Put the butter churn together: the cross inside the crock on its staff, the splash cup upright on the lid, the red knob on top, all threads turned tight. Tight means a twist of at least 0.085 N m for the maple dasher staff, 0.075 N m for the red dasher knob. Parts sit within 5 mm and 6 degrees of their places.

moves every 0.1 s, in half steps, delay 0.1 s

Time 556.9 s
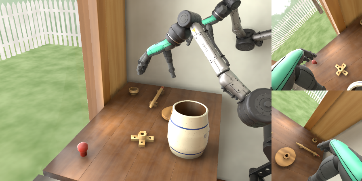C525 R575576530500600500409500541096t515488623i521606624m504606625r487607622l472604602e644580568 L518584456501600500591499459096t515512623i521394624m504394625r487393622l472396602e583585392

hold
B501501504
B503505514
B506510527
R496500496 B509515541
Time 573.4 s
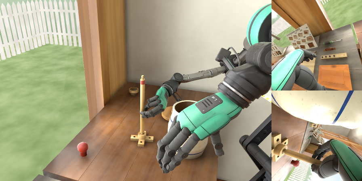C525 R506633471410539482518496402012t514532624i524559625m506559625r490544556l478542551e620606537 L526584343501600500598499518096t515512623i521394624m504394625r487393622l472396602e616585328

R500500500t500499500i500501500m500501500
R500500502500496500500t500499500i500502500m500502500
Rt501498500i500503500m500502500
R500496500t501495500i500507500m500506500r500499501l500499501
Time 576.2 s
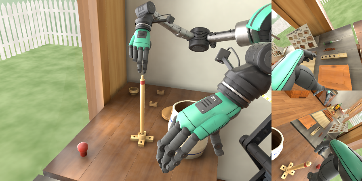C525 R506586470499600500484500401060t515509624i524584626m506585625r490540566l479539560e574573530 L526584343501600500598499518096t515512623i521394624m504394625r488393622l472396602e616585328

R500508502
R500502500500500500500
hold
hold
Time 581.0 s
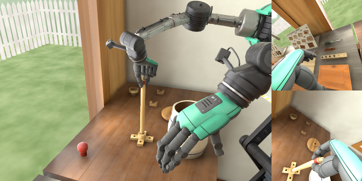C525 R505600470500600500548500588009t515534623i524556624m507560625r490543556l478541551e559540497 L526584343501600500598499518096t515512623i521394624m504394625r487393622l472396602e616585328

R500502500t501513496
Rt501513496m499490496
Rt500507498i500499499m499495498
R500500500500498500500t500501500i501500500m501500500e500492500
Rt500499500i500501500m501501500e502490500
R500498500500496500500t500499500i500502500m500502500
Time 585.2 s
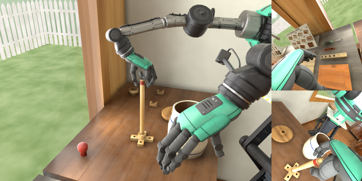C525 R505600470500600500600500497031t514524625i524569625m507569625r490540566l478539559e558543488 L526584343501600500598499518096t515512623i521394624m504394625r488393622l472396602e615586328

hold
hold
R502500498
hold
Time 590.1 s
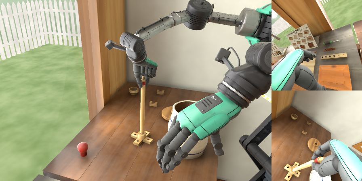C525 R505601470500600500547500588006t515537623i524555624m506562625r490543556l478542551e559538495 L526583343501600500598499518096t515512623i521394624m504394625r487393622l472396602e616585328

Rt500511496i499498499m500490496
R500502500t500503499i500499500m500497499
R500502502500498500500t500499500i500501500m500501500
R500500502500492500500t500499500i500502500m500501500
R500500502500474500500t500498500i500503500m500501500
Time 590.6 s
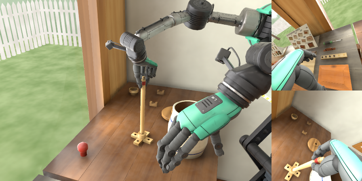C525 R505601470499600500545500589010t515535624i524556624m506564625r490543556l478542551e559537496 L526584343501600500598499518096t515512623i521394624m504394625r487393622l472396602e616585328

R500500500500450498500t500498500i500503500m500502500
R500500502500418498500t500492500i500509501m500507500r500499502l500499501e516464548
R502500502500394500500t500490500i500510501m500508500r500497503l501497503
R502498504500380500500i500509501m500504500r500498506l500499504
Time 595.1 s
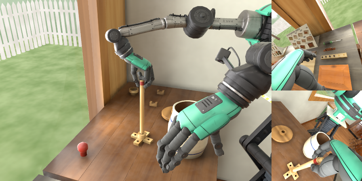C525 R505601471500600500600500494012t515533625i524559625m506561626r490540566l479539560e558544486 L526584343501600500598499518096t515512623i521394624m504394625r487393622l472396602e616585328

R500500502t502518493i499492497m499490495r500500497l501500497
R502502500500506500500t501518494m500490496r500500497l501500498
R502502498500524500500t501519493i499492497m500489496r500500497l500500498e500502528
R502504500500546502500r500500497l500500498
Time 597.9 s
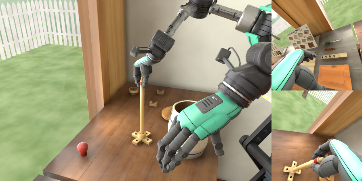C525 R504601470499600500465500594008t516535624i523557624m505559625r490543556l478541551e563531509 L526584343501600500598499518096t515512623i521394624m504394625r488393622l472396602e616585328

R502502498502616500500
R502502500500598500500e484534440
R502502500500572500500
R502504500500538500500
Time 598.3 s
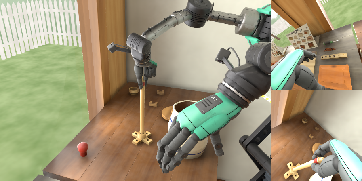C525 R504602470499600500532500595008t515535624i523557624m505559625r490543556l478541551e560537498 L526584343501600500598499518096t515512623i521394624m504394625r488393622l472396602e616585328

Rt499520492m501488495
R502502500
hold
Rt499514495i499494498m499492496
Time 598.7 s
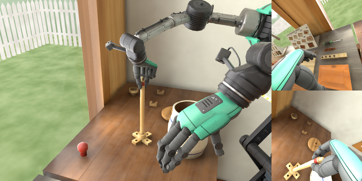C525 R505602470499600500548500588009t515535624i523557624m506560625r490543556l478541551e559539495 L526584343501600500598499518096t515512623i521394624m504394625r487393622l472396602e616585328

Rt500503499i500499499m499498499
R500502500500498498500t500499500i500501500m500501500
R500502500500496498500t500499500i500502500m500501500
R500500500500490500500t500499500i500502500m500502500
R500500502500470500500t500498500i500502500m500502500
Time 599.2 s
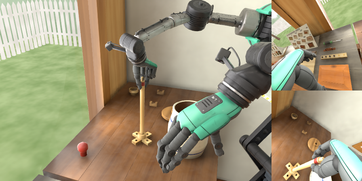C525 R505602470500600500547500588013t515533624i523559625m506561625r490543556l478541551e559539495 L526584343501600500598499518096t515512623i521394624m504394625r488393622l472396602e616585328

R500500502500442500500t500493500i500507500m500507500r500499502l500499501
R500500502500412500500t500492500i500509501m500508500r500497503l500499504e516462552
R502498502500390500500r500499505l500499503
R502498502500380500500m500502500r500499503l501499505
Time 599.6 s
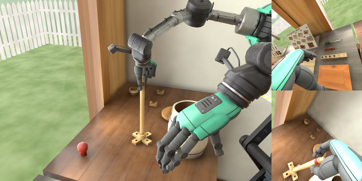C525 R504602470500600500501500600028t515525624i523567625m506569625r490541559l478540554e562532505 L526584343501600500598499518096t515512623i521394624m504394625r487393622l472396602e616586328

R502498502500380498500r500500502l501499504e537470590
R502500502500380498500r500500502l501499504
R502500500498380498500i500501500r500500502l500500502
R502500498498378498500r500500502
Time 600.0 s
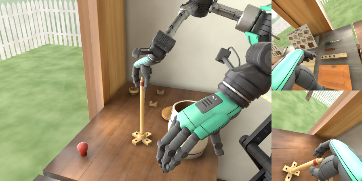C525 R505602470500600501425500566031t515524624i523569625m506570625r490541562l479539558e570529524 L526583343501600500598499518096t515512623i521394624m504394625r487393622l472396602e616585328

R500500500498380500500r500500502l500500501
R500500500498384500500r500500502
R500500502498390500500r500500502
R500498502496400500500
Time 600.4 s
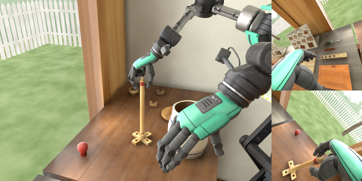C525 R505602470500600501400500499031t515524624i523570625m506570625r490541564l478539560e578533538 L526584343501600500598499518096t515512623i521394624m504394625r487393622l472396602e616585328

R498498502496410498500
R498498502498416498500
R498500500498418498500
R498500500496418498500
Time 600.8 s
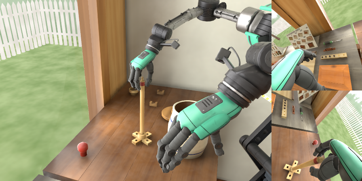C525 R505602470500600502427501432031t515524624i523570625m506570625r490541566l478539560e582540544 L526584343501600500598499518096t515512623i521394624m504394625r487393622l472396602e616585328

R498500500496412498500
R498498502498402498500
R498498500498394498500
R500498498498386498500e438516420
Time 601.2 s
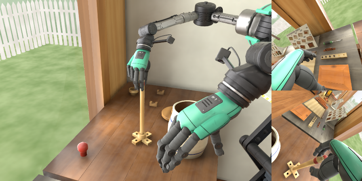C525 R505602471500600501473501404031t515524624i523570625m506570625r490541566l478539560e578544540 L526583343501600500598499518096t515512623i521394624m504394625r487393622l472396602e616585328

R500500498498380498500
R500498498500378498500
R500498498500378498500e443508362
R500498500502386498500
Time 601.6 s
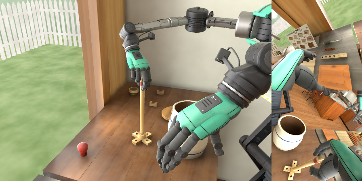C525 R505602471499600500560500420031t515524624i523570625m506570625r490541566l478539560e562548514 L526584343501600500598499518096t515512623i521394624m504394625r488393622l472396602e616585328

R502498500502394498500
R504500500504410498500e483492386
R502498500504432498500e495476408
R500494502504450500500e500472430
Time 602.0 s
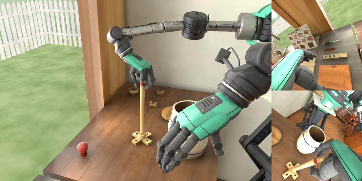C525 R505602470500600499596499472031t515524624i523570625m506570625r490541566l478539560e558548496 L526584343501600500598499518096t515512623i521394624m504394625r487393622l472396602e616585328

R500496502502468500500
R498496502500484502500
hold
R500500502
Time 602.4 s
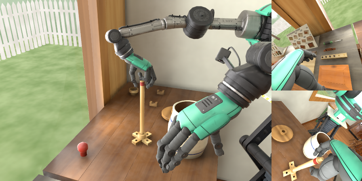C525 R505601470500600500600500496031t515524624i523570625m506570625r490541566l478539560e558545487 L526584343501600500598499518096t515512623i521394624m504394625r487393622l472396602e616585328

hold
hold
Rt500499501i500499500
Rt500505501i500494500m500494500
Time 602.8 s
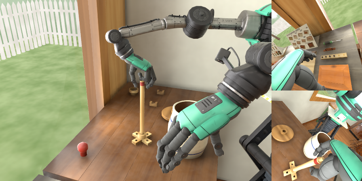C525 R505602471499600500600501497031t515523624i523570625m506570625r490541566l478539560e558544488 L526584343501600500598499518096t515512623i521394624m504394625r487393622l472396602e616585328

R500500500500502500500t500511500i500488500m500488500
Rt500505499i500497499m500498499
R500500500500502500500t501518494i499491497m500492496r500500498l501500498
R502498500500502500500t503531487i498485494m500486493r500500497l501500497
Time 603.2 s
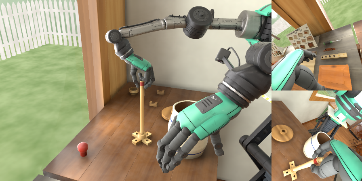C525 R505602471500600500600500496016t515532624i523562625m506563625r490541566l478539560e558545487 L526584343501600500598499518096t515512623i521394624m504394625r488393622l472396602e616585328

R502498502500504500500t505539480i497479492m499480491r500500497
Rt505536480i497481492r500500497l501500497
R500500500500502500500t504533483i497485494r500500497
R500502500500502500500t503524489i497492497m502483493r500500497l500500498
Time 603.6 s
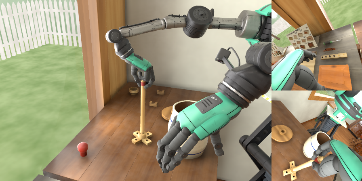C525 R505601471500600500600500494004t516539622i524555623m503562624r490541562l479539556e558544488 L526584343501600500598499518096t515512623i521394624m504394625r487393622l472396602e616585328

R500504500502506500500t502518492i497495498m503485493r500500497l500500498
R500506500502522500500t501518492m503487495l500500498
R500508498500546500500m501486494r500501497l500501498e500504542
R500510500500578500500t502520491i498493497e507502590
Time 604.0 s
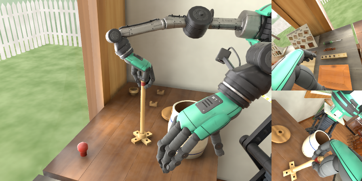C525 R505601471500600501599500483006t515539622i524555624m505563625r490540558l479539553e558545489 L526584343501600500598499518096t515512623i521394624m504394625r488393622l472396602e616585328

R498510502500606502500l500501499e515494630
R498510502500620502500i498494498m501484493r499501499l500501499e533496652
R500508500500624502500t503522490m501482492e547492650
R500510498500624502500t503523489i498493497r499502499l500501499e561486636 Le500500500
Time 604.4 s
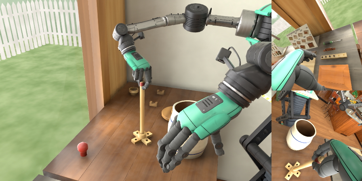C525 R505601471500600501563501422005t515539622i523555623m505563625r490542556l478541552e561543511 L526583343500600500598499518096t515512623i521394624m504394625r487393622l472396602e616585328

R502510498500624500500m500484493e567480616
R500510500500620500500t504523490i498494498e569476596
R500510500500614502500e562468572
R500512500500602502500i498495498m500482492
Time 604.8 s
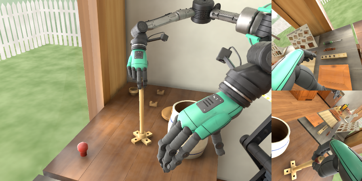C525 R505601470500600502475502403005t514538622i524554623m506563625r489543556l478542551e577537537 L527583343500600500598499518096t515512623i521394624m504394625r487393622l472396602e616585328

R502512500498590502500t505522490m500484493
R500510500500582500500
R500510500500578500500
R500512500502574500500e504472492
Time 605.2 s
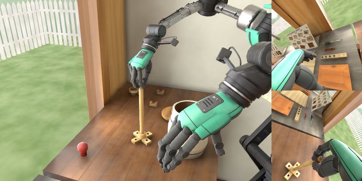C525 R505601470500600500429500429005t514538622i524554623m506563625r489543556l478542551e582531541 L527583343500600500598499518096t515512623i521394624m504394625r487393622l472396602e616585328

R500512500502572500500e496502498
R500512502502580500500e486526498
R498510502502596500500i498496498m499483492e472536486
R496510502502612500500e456528462
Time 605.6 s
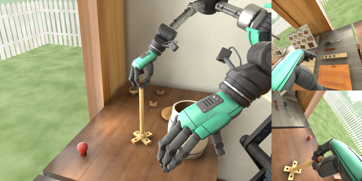C525 R505601470500600500403500475005t514538622i524554623m506563625r489543556l478542551e582529540 L527583343500600500598500518096t515512623i521394624m504394625r487393622l472396602e616585328

R496510500502620500500m500481491e444504432
R498510500502622502500t505524489i498494498m501481491e439488410
R500508500502624502500t505525488i498493497m501480490e441492400
R500508502502624500500e445504396
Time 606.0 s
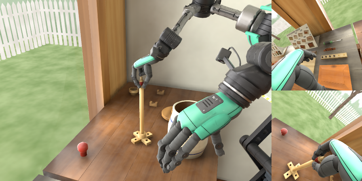C525 R505602470499600499422500563005t515538622i523554623m506563624r489543556l478542551e569531524 L526583343500600500598500518096t515512623i521394624m504394625r487393622l472396602e616585328

R500508502502624498500m500482492e453512396
R500506500502622498500t506524489i498494498e461514396
R500506500502622500500i498495498m497480490
R500506500502616500500
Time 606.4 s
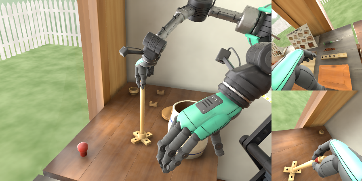C525 R505602470500600500486500599006t515538622i523554623m507563625r489543556l478542551e563532509 L526584343501600500598499518096t515512623i521394624m504394625r487393622l472396602e616585328

R502506500502598500500i498493498m500479490e484536436
R504506500500572498500t502524489i498491497e492516448
R502504500500538500500
R500504498500514500500t500524489i499494497m495483492
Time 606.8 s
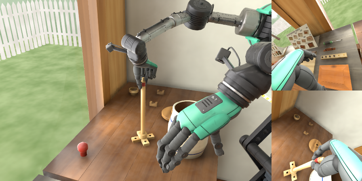C525 R505602470500600500547500588006t518537623i522554623m511562624r489543556l478542551e559538495 L526583343500600500598500518096t515512623i521394624m504394625r487393622l472396602e616585328

Rt501522491i500496499m494484493
Rt501520492i500498499m495485493
Rm498483492
Rt499516494
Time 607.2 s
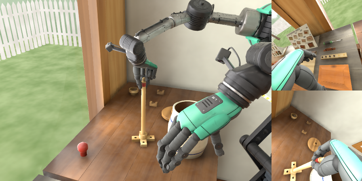C525 R505602470500600501548499588003t518539623i523553623m505562625r489543556l478542551e559538494 L526584343501600500598499518096t515512623i521394624m504394625r487393622l472396602e616585328

Rt499510497i500499500m500489496
R500502502500498500500t500502499i500500501m500498499
Rt500500499i500501500m500501500
R500502500500498500500t500499500i500502500m500502500
R502500500500498500500t500499500i500503500m500502500
Rt500498500i500503500m500502500
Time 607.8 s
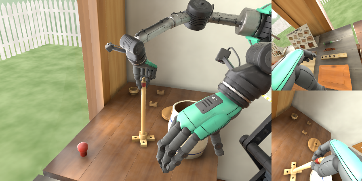C525 R505603470500600501547499588007t519537623i523554623m505564625r489543556l478542551e559538494 L526584343501600500598499518096t515512623i521394624m504394625r487393622l472396602e616585328

R502496500500498500500t499490500i501509501m500507500r500498502l500499502
R504496498t497489501i501511501m501507500r500499504l500499503
R504496498t497491501i501509501m501503500r501497504l501497504
R504498498i500505501m501499501r500499505l501499505
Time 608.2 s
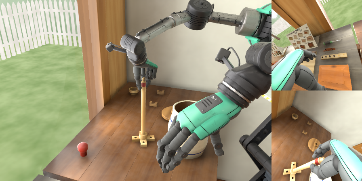C525 R505602470500600501545499589023t517529623i524563624m505570625r490542558l478541553e559538495 L526584343501600500598499518096t515512623i521394624m504394625r487393622l472396602e616585328

Rr500500504
R502498500r500500504l501500503
Ri500501500r500499503l500500502
Rr500500502l500500502
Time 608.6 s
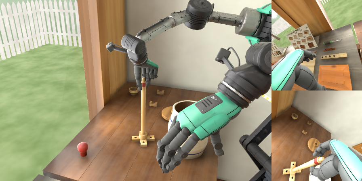C525 R506602469500600501545499589029t516525624i524568625m506569626r490540564l479539558e559537495 L526584343501600500598499518096t515512623i521394624m504394625r488393622l472396602e616585328

hold
Rt499503500i500496500m500495499r500500501
Rt499509500i500490500m500489499
R502498500t500502500i500498500m500498499
R502498500500502500500t501514496i499494498m500494497r500500498l501500499
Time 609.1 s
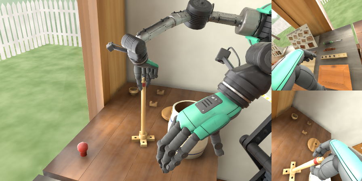C525 R506602469500600501545499589021t515528624i524565625m506564625r490540566l478539560e559537495 L526584343501600500598499518096t515512623i521394624m504394625r487393622l472396602e616585328

Rt503528489i498487495m500487494r500500497l501500497
R500500500500502500500t505539480i497480492m499480491r500500497
R500500500500502500500m499481491r500500497l501500497
Rt504533483r500500497
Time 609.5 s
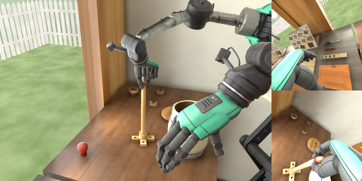C525 R506602469500600501546499589009t516536622i523559624m506561624r490540563l479539557e559537495 L526584343501600500598499518096t515512623i521394624m504394625r487393622l472396602e616585328

R500500500500502500500t502526488i498488496m499484493r500500497l500500498
Rt502523490i498490497m497485494r500500497l500500498
Rt502522490i498491497l500500498
Rt502521491i498492497m498486494r500501497l500501498
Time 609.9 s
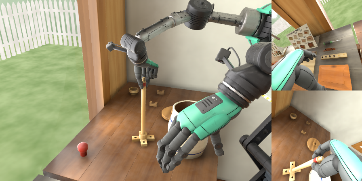C525 R506602469501600501548499588009t516536623i524559624m507561625r490540559l479539554e559537495 L526584343501600500598499518096t515512623i521394624m504394625r487393622l472396602e616585328

Rl500501498
R502498500t502519492i498493497m499488494
R500496500t502518493r500501499l500501499
R500488500
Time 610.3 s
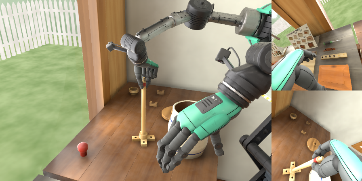C525 R506602469501600501547499588009t516536623i523559624m506561624r490541557l478541552e559537495 L526584343501600500598499518096t515512623i521394624m504394625r488393622l472396602e616585328

R500478500498496500500t502519492i499492497m499488494r499502499l500501499
R502468500498488500500t502520492i499491497m499487494
R504458500500478500500t501521491
R506450498500468500500t502525489i498488496m500485493
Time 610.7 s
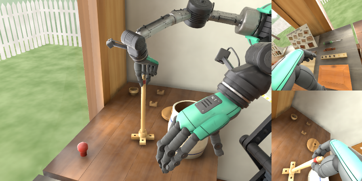C525 R506598469501600500544500590009t516536623i524559624m505560624r490542556l478542551e560535496 L526584343501600500598499518096t515512623i521394624m504394625r488393622l472396602e616585328

R506440498500458500500t502529486i497487495m500484492e516448518
R508432498500450500500t503532484i497485494m500482491e526432522
R510426498500440500500t503530485i497486494e530432530
R510422498500432500500t502529485i498486494e534440542
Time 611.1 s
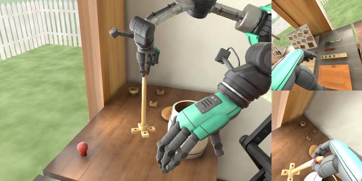C525 R507587469500600500518500598008t516537623i523559624m505560624r490543556l478542551e563526500 L526584343501600500598499518096t515512623i521394624m504394625r487393622l472396602e616585328

R510424498500426498500t502528486i498487494m500483491e536450550
R512424498500424498500t501527487i498487495e538460556
R512424496500424500500t501526487i498488495m501484491e540466560
R512426496500424500500e542474562
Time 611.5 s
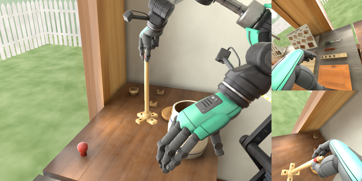C525 R509571468500600500468500595007t516537623i524559624m504560624r490543556l478542551e570515510 L526584343501600500598499518096t515512623i521394624m504394625r487393622l472396602e616585328

R512426496500422500500t501525488e542482564
R516432496500422498500e540492564
R522438494498422498500i497490496e536506566
R528446492498422498500e532518566
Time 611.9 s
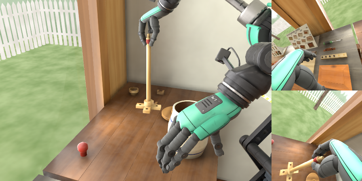C525 R512555467500600501419500558008t516537623i525558624m507561625r490543556l478542551e581511526 L526584343501600500598499518096t515512623i521394624m504394625r487393622l472396602e616585328

R536456490500422500500e532524562
R544466486500422500500e532526558
R554476482498422500500e530530554
R562484482498422498500e528534552
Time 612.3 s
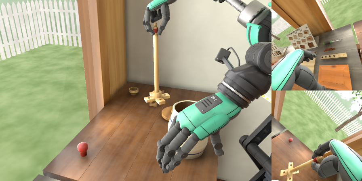C525 R519547465499600501401499514008t516537623i524559624m507561625r490543556l478542551e585515535 L526584343501600500598499518096t515512623i521394624m504394625r487393622l472396602e616585328

R568492480498422498500e526536546
R570500480500422498500e522536538
R572502478500424498500e520532532
R570502478498426498500e516528524
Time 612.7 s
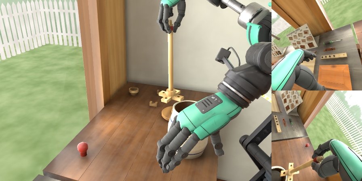C525 R532545461499600500408499460008t516537623i524559624m507561625r490543556l478542551e591522544 L526584343501600500598499518096t515512623i521394624m504394625r487393622l472396602e616585328

R564504480498432496500
R556508484500440496500m498482490
R546508486500450496500
R536508488498460498500
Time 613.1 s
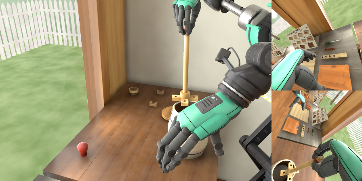C525 R545546457499600500437499422008t516537623i524559624m507561625r490543556l478542551e593527548 L526584343501600500598499518096t515512623i521394624m504394625r488393622l472396602e616585328

R528510490498470498500
R520510494500480498500
R510508498
R504506500500496498500
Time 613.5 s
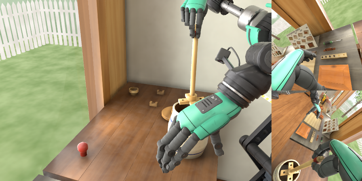C525 R551548455499600500457499410008t516537623i524559624m507561625r490543556l478542551e593529549 L526584343501600500598499518096t515512623i521394624m504394625r487393622l472396602e616585328

hold
hold
hold
hold
